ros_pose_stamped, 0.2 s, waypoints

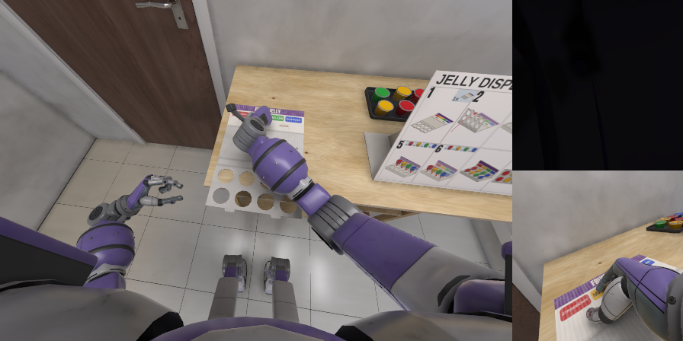R 595 52 15, 54 45 -71, 65 -76 2, 22, tips 15 22 125, 15 73 125, 6 44 74, -10 40 66. L 286 241 27, 9 -97 -24, -70 12 -71, 12, tips 15 -27 124, 15 -66 125, 6 -44 74, -10 -40 66. Base. Head 3 65. Camera 142 3 504, 43 3 -90, 6 -100 0
right_pose: {position: {x: 0.5953, y: 0.0516, z: 0.0149}, orientation: {x: -0.867, y: -0.322, z: -0.361, w: 0.125}}
right_gripper: {position: 0.0218}
right_thumb: {thumb_x: 0.0151, thumb_y: 0.0217, thumb_z: 0.1246}
right_index: {index_x: 0.0149, index_y: 0.0734, index_z: 0.1252}
right_middle: {middle_x: 0.0064, middle_y: 0.0437, middle_z: 0.0743}
right_ring: {ring_x: -0.0100, ring_y: 0.0403, ring_z: 0.0661}
left_pose: {position: {x: 0.2858, y: 0.2405, z: 0.0266}, orientation: {x: 0.322, y: -0.719, z: 0.582, w: 0.201}}
left_gripper: {position: 0.0122}
left_thumb: {thumb_x: 0.0151, thumb_y: -0.0275, thumb_z: 0.1241}
left_index: {index_x: 0.0153, index_y: -0.0657, index_z: 0.1249}
left_middle: {middle_x: 0.0063, middle_y: -0.0436, middle_z: 0.0743}
left_ring: {ring_x: -0.0100, ring_y: -0.0401, ring_z: 0.0659}
base: {forward: 0.0000, left: 0.0000, turn_left: 0.000}
head: {pan: 0.060, tilt: 1.127}

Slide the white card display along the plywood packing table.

right_pose: {position: {x: 0.5925, y: 0.0529, z: 0.0238}, orientation: {x: -0.868, y: -0.323, z: -0.353, w: 0.132}}
right_gripper: {position: 0.0284}
right_thumb: {thumb_x: 0.0146, thumb_y: 0.0143, thumb_z: 0.1245}
right_index: {index_x: 0.0131, index_y: 0.0724, index_z: 0.1251}
right_middle: {middle_x: 0.0063, middle_y: 0.0436, middle_z: 0.0745}
right_ring: {ring_x: -0.0100, ring_y: 0.0398, ring_z: 0.0658}
left_pose: {position: {x: 0.2865, y: 0.2409, z: 0.0263}, orientation: {x: 0.322, y: -0.719, z: 0.582, w: 0.201}}
left_gripper: {position: 0.0123}
left_thumb: {thumb_x: 0.0152, thumb_y: -0.0274, thumb_z: 0.1242}
left_index: {index_x: 0.0152, index_y: -0.0661, index_z: 0.1249}
left_middle: {middle_x: 0.0059, middle_y: -0.0438, middle_z: 0.0746}
left_ring: {ring_x: -0.0100, ring_y: -0.0401, ring_z: 0.0660}
